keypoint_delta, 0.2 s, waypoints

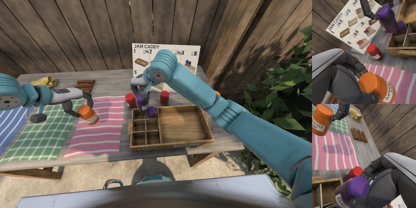R -66 387 335, 1 100 -1, -74 1 67, 43, tips 15 15 124, 21 73 125, 4 72 125. L -303 393 268, 0 100 0, -50 0 -86, 43, tips 14 -15 124, 21 -74 125, 5 -73 125. Base. Camera 1396, 0 80 60, 100 0 0

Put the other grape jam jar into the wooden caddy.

R475514493487500511508500489t503535491i499477493m501488496 L500499500508500512493500487t503463489i499524492m500513495 B500500500
